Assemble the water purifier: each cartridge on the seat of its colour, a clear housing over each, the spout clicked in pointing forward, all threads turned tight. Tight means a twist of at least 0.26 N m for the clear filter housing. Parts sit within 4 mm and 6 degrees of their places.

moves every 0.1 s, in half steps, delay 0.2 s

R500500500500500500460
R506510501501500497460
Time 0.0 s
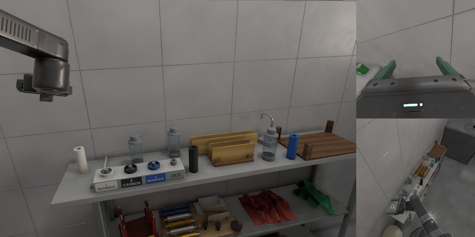C520 R386538425440529574580527554110e391458317

R514524500501500494460
R526546502498500489500
R537566505495500482460
R543578507493500478475
R544586509491500475500
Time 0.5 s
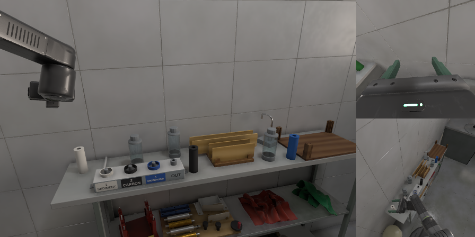C520 R392547426442535574582521554069e395458325

R537590512490500473500
R524592515489500476500
R510592519489498476500
R499586524490498478500
R493568522493498483500
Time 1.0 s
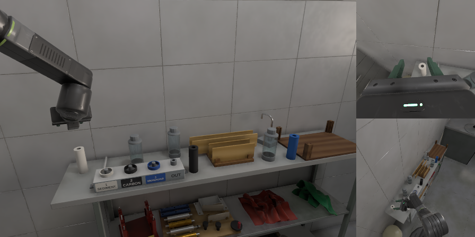C520 R400570429451552570584508553062e402461339

R493548514498498489500
R493526507499498496500
hold
R499500498
hold
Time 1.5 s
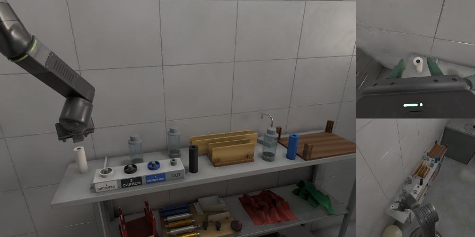C520 R399584434456560567584500555062e406465354

hold
hold
hold
R498496497
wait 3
R496516505
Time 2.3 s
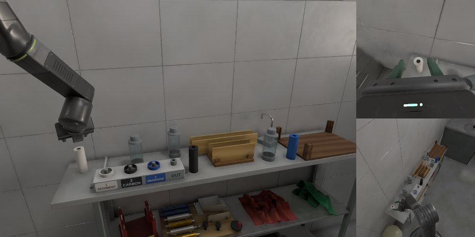C520 R399584434456560567584500555062e406465354

R493534514
R491550523
R489560527
R488560525
R489552519
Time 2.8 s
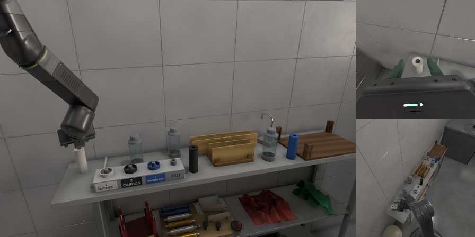C520 R397592437456560567584500555062e408469362

R491542516
R492536513
R491532511
R492526510501500497500
R496514505
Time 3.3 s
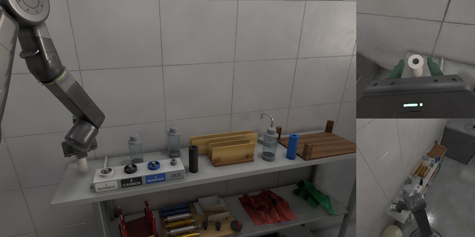C520 R394606443456560567584500555062e413479377

R497502499500500500500
hold
R499498498500500500468
hold
hold
hold
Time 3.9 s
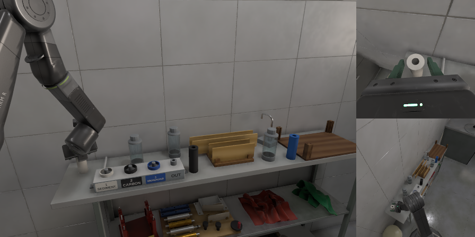C520 R394609444456560567584500555062e413482381

hold
hold
R499498496500500500493
R499498496500500500504
R499498498
hold
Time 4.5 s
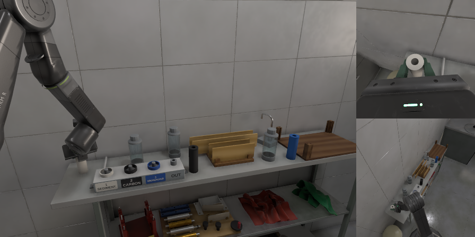C520 R394609444456561567584500555036e413482381

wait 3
R501478497
R504454495500504500500
R516434487500514500500
R533426478502524499500
R555436464502530499500
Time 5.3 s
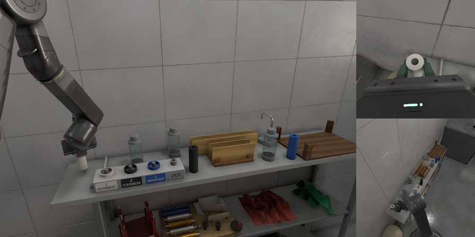C520 R395602444458561568585500553036e411478377

R572454452500532500500
R582472446500534500500
R583484445500534500500
R582494446500530500500
R573500451500526500500
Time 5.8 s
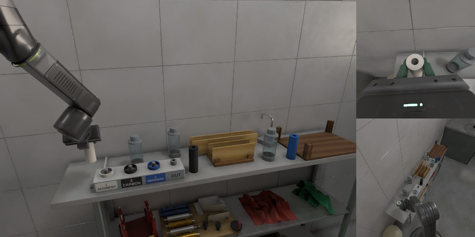C520 R415589431482560578597500522036e411466353

R554508462500518500500
R532516476500510500500
R514512488
hold
R497498499
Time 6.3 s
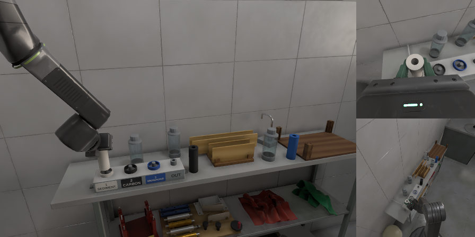C520 R429591422493560580600500508036e416466349

hold
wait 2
R498500501
R498504504499500498500
R497508507
R498510504
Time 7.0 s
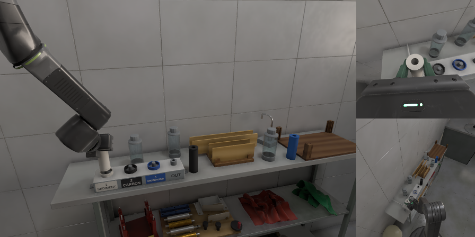C520 R429591422493560580600500508036e417466350

R499510498
R499510498
R499510498
R499510498
R499510498
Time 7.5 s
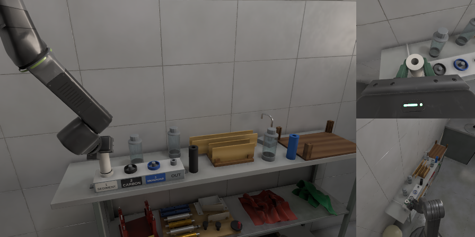C520 R428594423494561579600500508036e420468353

R499510498
R497510499
R497510499
R499508498
hold
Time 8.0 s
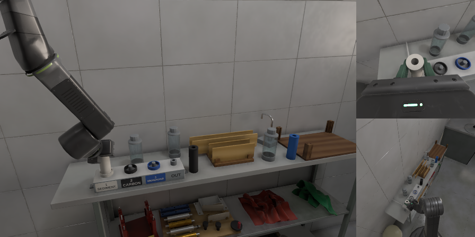C520 R429597423494561579600500508036e422470356

hold
R499500498500500500500
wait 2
R498500501
R499498498
hold
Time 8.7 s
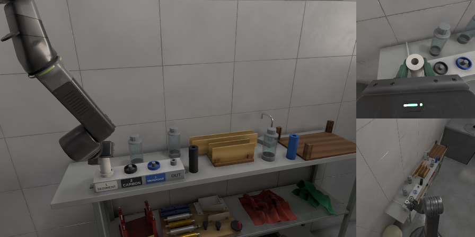C520 R429597423493560580600500508036e423470356

hold
hold
hold
R497500499500500500526
hold
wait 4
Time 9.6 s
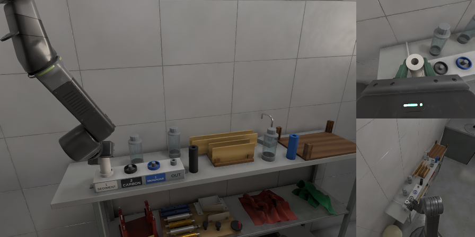C520 R429597423493560580600500508048e423470356

R499490498
R499474498499500498500
R503454501499502498500
R511432502500504500500
R534432504500508500500
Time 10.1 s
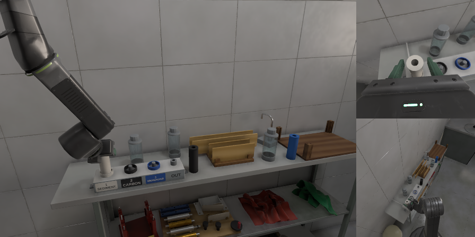C520 R429595423493560580600500508062e420468354

R564458506502512499500
R589486511504514499500
R600502513504516499500
R601510512503516501500
R600512510503516501500
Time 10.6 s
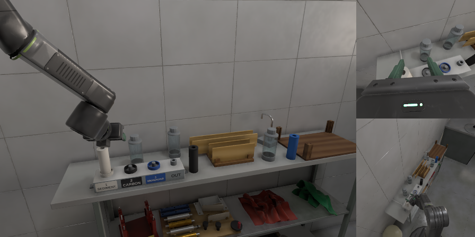C520 R445583425501559581600500498062e417465345

R599510509503516498500
R598510510503516498500
R598510510503516498500
R599510511503516498500
R598510510504518499500
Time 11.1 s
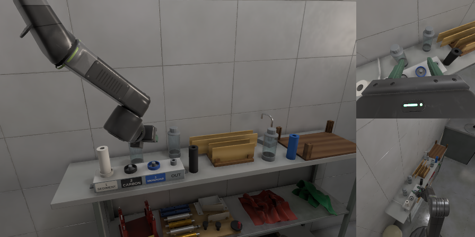C520 R473586429513556581599500484062e431471351

R599510509504518499500
R598510510503514498500
R592514511503512498500
R573518512502510499500
R547522512
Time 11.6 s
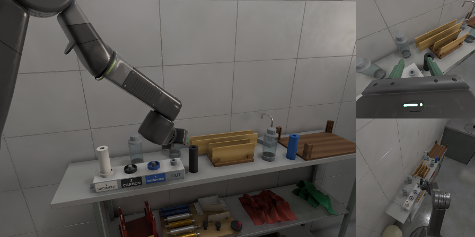C520 R498589432525554581596500471062e442478354

R521518510501502497500
R506510506
hold
hold
R500518507
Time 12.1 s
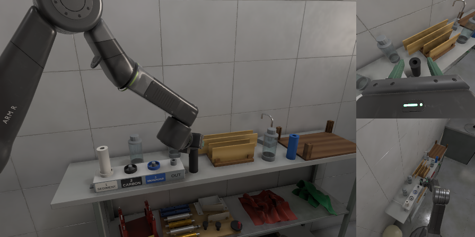C520 R510594435529553580594500466062e450484357

R502540518
R503548522
R504544521
R505540518
R504534514
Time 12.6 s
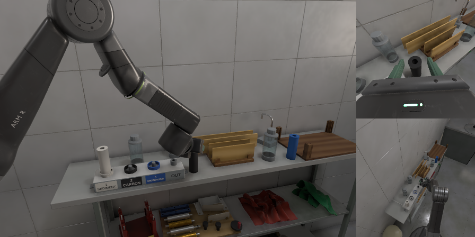C520 R511603439529553580594500466062e455492362

R502518506
hold
hold
R497498499500500500468
hold
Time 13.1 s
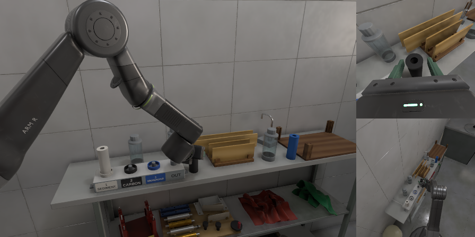C520 R512609442529553580594500466062e458495365

R499498498
hold
R499498498
hold
R497498499500500500492
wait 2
R499474498
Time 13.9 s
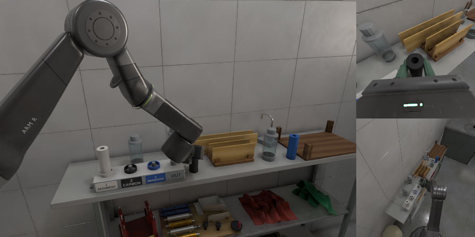C520 R512609442529553580594499466036e458495365

R496448498
R482422495500494500500
R465410494500488500500
R440420489500486500500
R418440482500484500500
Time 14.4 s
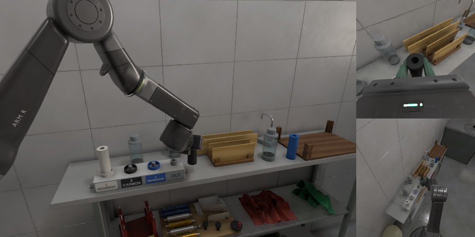C520 R508593441525553581596500470036e449485360

R402464479500484500500
R394482477500482500500
R392492478501482502500
R392494475501482502500
R391496476500482500500
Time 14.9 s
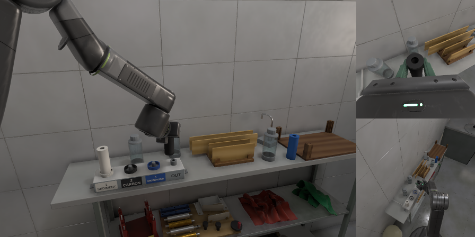C520 R485584436514553584599500484036e437475354

R391496476500482500500
R396506478500484500500
R407518480500488500500
R438530486500492500500
R468532492
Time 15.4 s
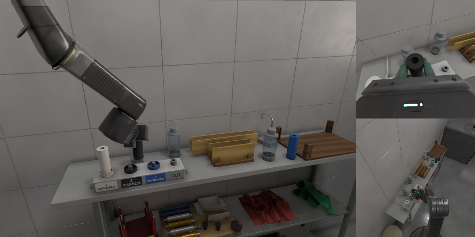C520 R456585429501553585600500499036e426469350

R488520496
R494506499
hold
hold
hold
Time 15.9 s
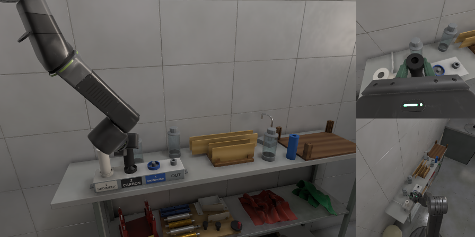C520 R450590428499553585600500501036e428471352

R500502500
R500506500
R498508501
R497508499
R497510499
R499510498
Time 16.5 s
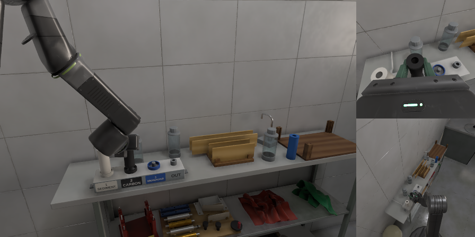C520 R450592428499553585600500501036e430472354

R498512497
R498510497
R497510499
R497510499
R498510497
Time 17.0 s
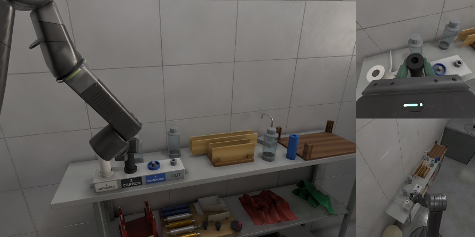C520 R450595428499553585600500501036e433474356

R498510497
hold
hold
R497500499498500501526
hold
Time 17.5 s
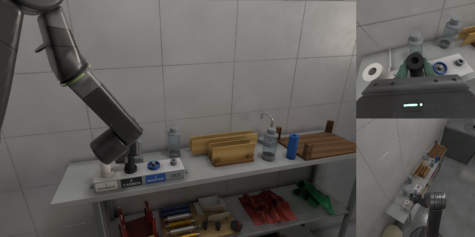C520 R450597428499553585600499501036e435475357

hold
hold
R499498498
hold
hold
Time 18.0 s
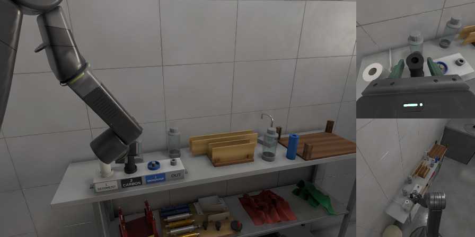C520 R450597428499553585600500501062e434475357

R499484491
R498466482
R498444472
R500428467
R498420475
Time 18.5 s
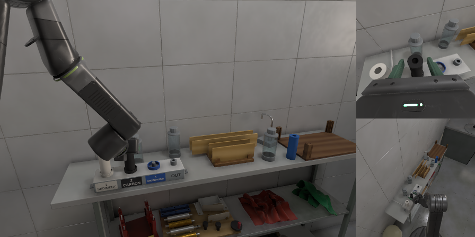C520 R450592425499553585600500501062e432473354

R498420487
R499436496
R499456498
R498478501
hold
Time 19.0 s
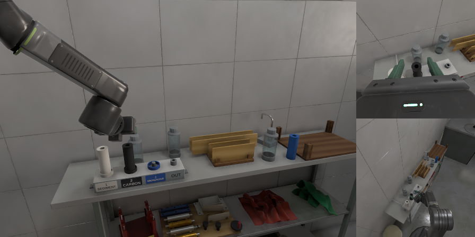C520 R450573421499553585600500501062e414462338

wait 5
R497500499
hold
hold
hold
B500498500
B500493500
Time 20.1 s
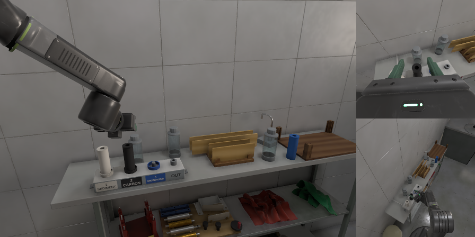C520 R450572421499553585600500501062e412461336

B500487500
B500481500
B500476500
B500471500
B500467500
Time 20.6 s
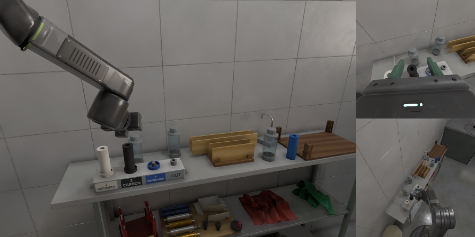C520 R456571422499553585600500501062e417461337

B500462500
B500457500
B500453501
B500449501
B500445500
